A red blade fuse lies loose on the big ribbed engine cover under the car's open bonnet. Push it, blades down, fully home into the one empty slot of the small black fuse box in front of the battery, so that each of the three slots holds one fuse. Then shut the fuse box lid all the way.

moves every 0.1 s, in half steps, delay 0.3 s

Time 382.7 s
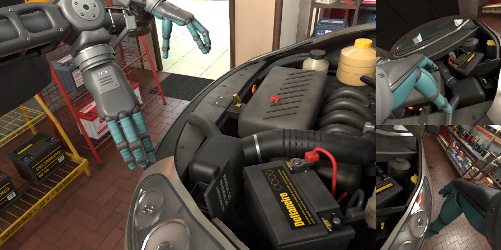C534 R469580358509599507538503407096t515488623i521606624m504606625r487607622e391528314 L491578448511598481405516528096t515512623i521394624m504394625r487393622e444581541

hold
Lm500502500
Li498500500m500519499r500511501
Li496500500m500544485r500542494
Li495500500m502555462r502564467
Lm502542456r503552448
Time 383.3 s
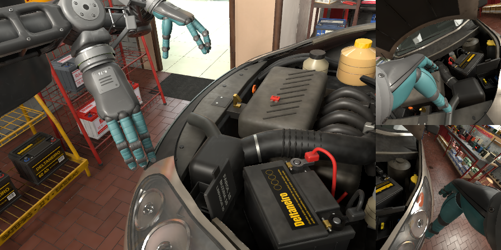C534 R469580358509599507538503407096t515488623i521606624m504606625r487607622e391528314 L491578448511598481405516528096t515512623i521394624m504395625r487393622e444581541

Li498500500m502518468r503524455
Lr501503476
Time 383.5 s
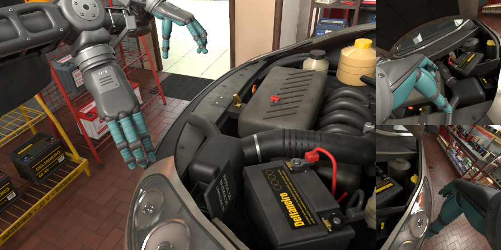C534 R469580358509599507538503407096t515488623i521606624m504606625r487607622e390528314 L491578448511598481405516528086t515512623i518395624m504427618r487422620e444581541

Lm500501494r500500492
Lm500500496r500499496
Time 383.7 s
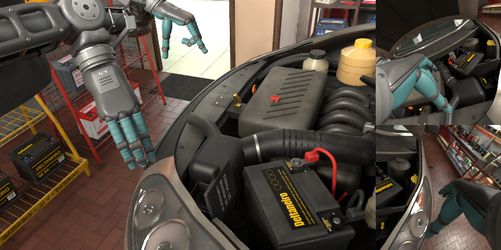C534 R469581358509599507538503407096t515488623i521606624m504606625r487607622e391528314 L491578448511598481405516528072t515512623i516396624m506455585r490460581e444581541

Rm500498500
Ri498500500m500481499r500489501
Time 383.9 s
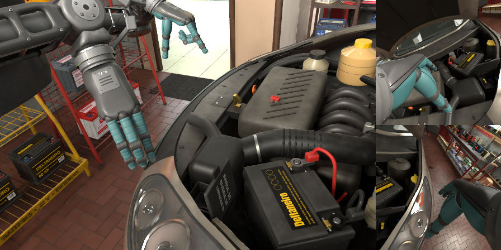C534 R469581358509599507538503407096t515488623i521606624m504606625r487607622e391528314 L491578448511598481405516528072t515512623i516395624m506456578r490460569e444581541

Ri496500500m500456485r500458494
Ri495500500m502445462r502436467
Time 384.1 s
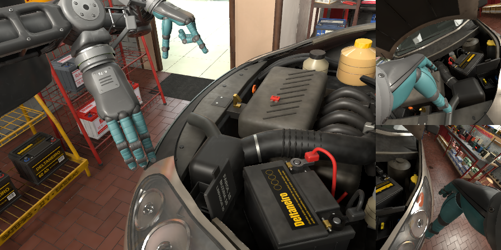C534 R469581358509599507538503407096t515488623i521606624m504606625r487607622e391528314 L491578448511598481405516528072t515512623i516395624m506456575r490460566e444581541

Rm502458456r503449447
Ri498500500m502482468r502477457
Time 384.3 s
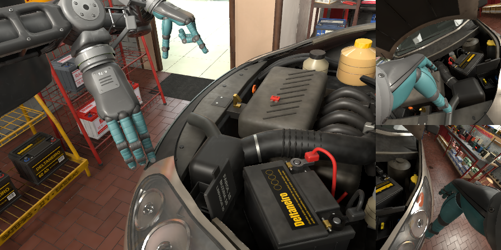C534 R469581358509599507538503407096t515488623i520606624m504594625r487600622e391528314 L491578448511598481405516528072t515512623i516395624m506456575r490459566e444581541

Rr501496479
Rm500499494r500499493
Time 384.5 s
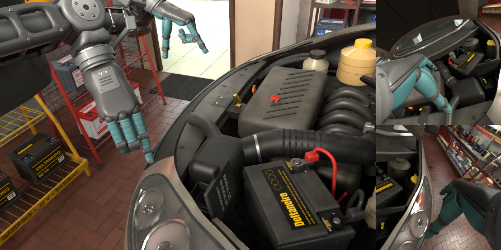C534 R469581358509599507538503407076t515488623i517605624m505553600r488550603e391528314 L491578448511598481405516528072t515512623i516395624m506456575r490459566e444581541

Rm500500496r500500495
R500502502504502500500r500501496 L506504503
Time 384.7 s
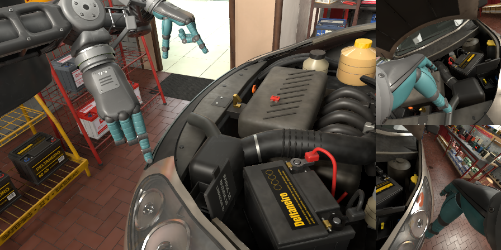C534 R469581358509599507538503407071t515488623i516604624m506544580r490540572e391528314 L491578448511598481405516528072t515512623i516395624m506456575r490459566e444581541

R501502506508504501500t500501500i500499500 L515510506500502500500t500499500i500501500
R505504511518506500500t500512501i500489501 L531520511500504502500t500488501i500511501
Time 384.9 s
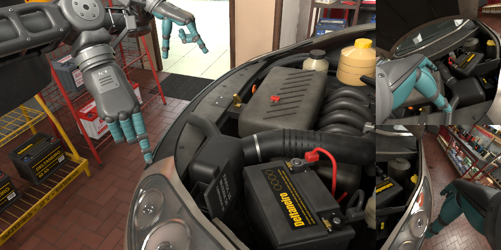C534 R469581358509599507538503407072t515488623i516605624m506544577r490539569e391528314 L491578448511598481405516528072t515512623i516395624m506456575r490459566e444581541

R506508519528510499500t500512501i500488501 L550532519502504502500t500488501i500512501
R508512523536514500500t500515501i500485501 L566542525502504502500t500487499i499515495
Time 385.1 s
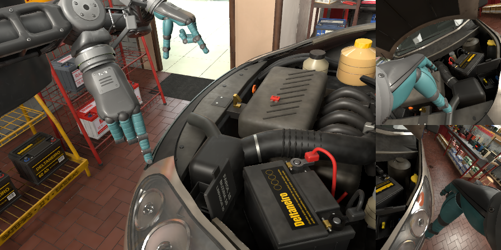C534 R469581358509599509537505407072t515488623i516605624m506544575r490540567e391528314 L492578448511598481405516528072t515512623i516395624m506456575r490459566e444582541

R509516529544516501500t500513500i500486500 L575550530502506504500t500489494i500514488
R511516531548518499500t500513500i500487500 L581552533502508504500t500487486i500514483
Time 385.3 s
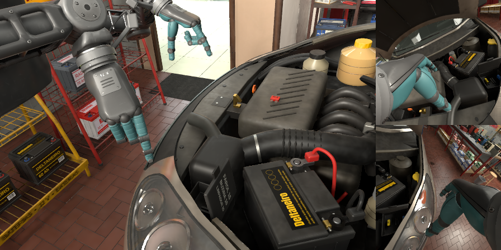C534 R470581360510598516534512407062t515494624i516598625m506544575r490540566e391530313 L496581450509598481406515529062t515506624i516402625m506456575r490459566e443584541

R511516531548518499500t500513500i500488500 L583554533502508502500t501489485i501509488
R509518531548518499500t500512500i500488500 L583554533502506502500t500496491i501503494
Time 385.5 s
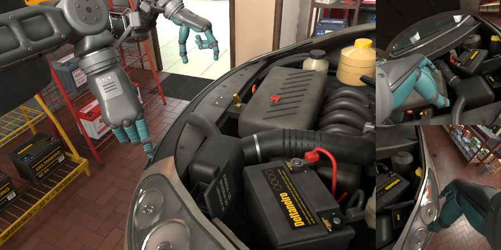C534 R471583363511595530529526408049t515502624i516590625m506544575r490540566e391533312 L503586453508598481406513531049t515498624i515412622m506456575r490459566e441587541

R509518533548518499500t500510500i500495500 L583554533502506502500t500499497i500499500
R509518533548518499500t500503500i500495500 L583552533502506502500t500494498i501504499m500500498r500500499
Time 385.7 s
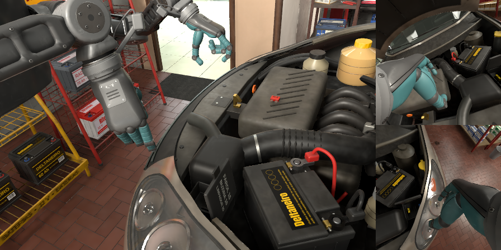C534 R472584368514588546523542412037t515511624i516581625m506544575r490540566e390537310 L512592456505598482407511535035t515489615i515421611m506456575r490459566e440589540

R509520533548518499500t500502500i499497500 L585552533502506502500t500498498i500501499m500500499r500501500
R508520535548518499500t500499500i499499500 L583554531500508502500t500495499i501506498m500500499r500500499
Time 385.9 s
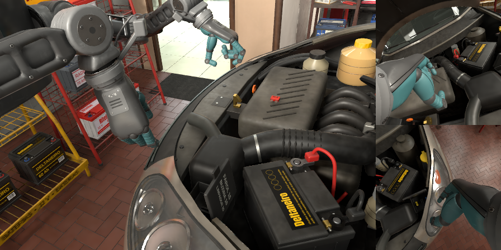C534 R473586372518578560517558420026t515518624i516574625m506544575r490540566e389542308 L521598460503598482408510537031t516486609i516423608m506456575r490459566e441590540

R508520535548518499500t501510498i501491498m500500498r500500498 L583554531502508502500t500500498i499499500m500500501r500500501
R508520535548518499500t500501500i500499500m500499500r500500499 L583554531502506502500t500500499
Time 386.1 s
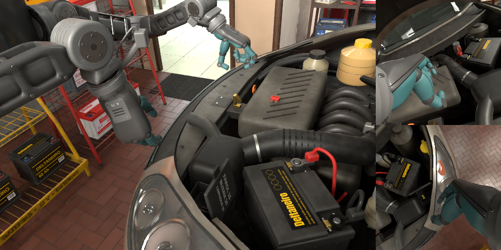C534 R474588376523566572512571431023t515521624i516573625m506544575r490540566e388547306 L530604464501599483409508540028t516483608i516424608m506456574r490459565e442589538

R508522535548518499500t500508499i501492499m500500499r500500499 L583552533502506502500
R508522535548518499500t499497501i499504501m500500501r500500501 L577550530502506502500
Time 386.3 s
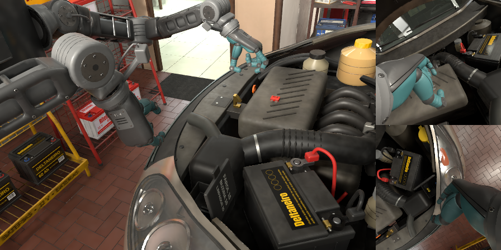C534 R476589380528552581508583444022t515521624i515572625m506544574r490540566e387553304 L540610467499599483410507543026t516482608i517426607m506456573r490460565e445590535

R508522537548518499500 L569544527502506502500i500499500
R506522537548518499500e484554500 L554532520
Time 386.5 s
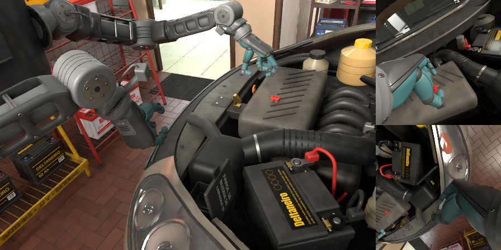C534 R477591385534536587505591460016t516525624i516568625m506543574r490540565e385559303 L549616471497599484411505545027t516482606i516425607m506456574r490460566e450592531

R508522537548518499500 L535520512502502500500
R506520537546516499500 L517512506
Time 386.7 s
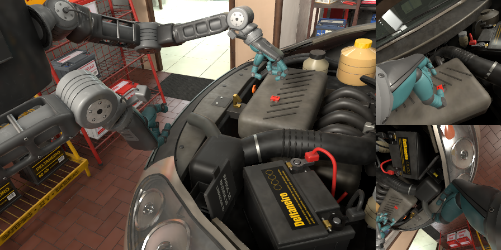C534 R478593389541520589503597477015t515525624i516568625m506543574r490540565e383566302 L557621474496599484412504547027t516482607i516424607m506456574r490460566e454593525

R504518535540514498500
R503514524530510499500
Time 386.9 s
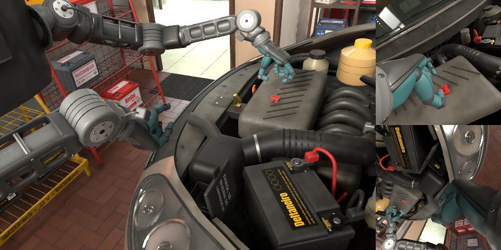C534 R479595393547504588502600495019t515523624i515571625m506544574r490540566e381572302 L562624476495599485413503549028t516482607i516424607m506456574r490460566e458593519

R502510516520508500500
R503504506510504501500
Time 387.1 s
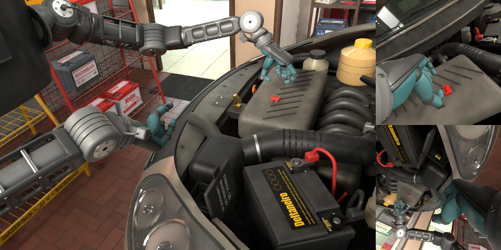C534 R480596397552489585503599511019t515523625i515571625m506544574r490540566e380579303 L563625476494599485413502549028t516482607i516423607m506456574r490460566e460592517

R502502502 L500500500
hold
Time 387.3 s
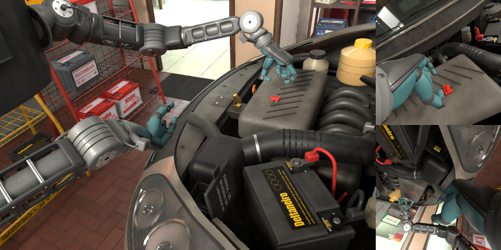C534 R481597399555480581503598521019t515523625i515571625m506544574r490540566e379584305 L563625476495599485413503549028t516482607i516423607m506456574r490460566e460592517

hold
L500506500
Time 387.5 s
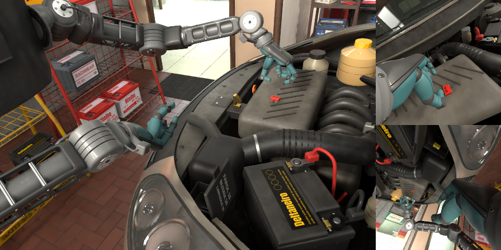C534 R481597400556478580503597524019t515523625i515571625m506544574r490540566e378585305 L563625476495599485413503549028t516482607i516423607m506456574r490460566e460592517

L498516498
L496528498
L494538497
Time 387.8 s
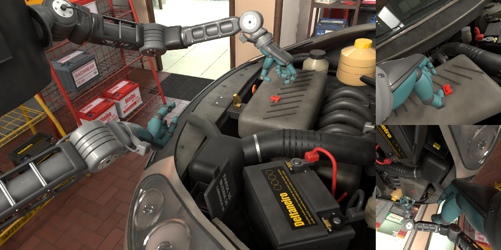C534 R481597400556478580503597524019t515523625i515571625m506544574r490540566e378586305 L563625476495599485413503549028t516482607i516423607m506456574r490460566e460592517

L494542497500498500500t500497500i500503500m500500499r500500499
L494540497t500499500i500500501m500501500r500501500
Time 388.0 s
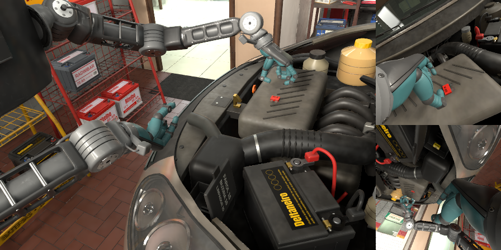C534 R481597400556478580503597524019t515523625i515571625m506544574r490540566e378586305 L563627476495599485413503549028t516482607i516423607m506456574r490460566e459593517

L496534498i500501500
L498528498m500500501
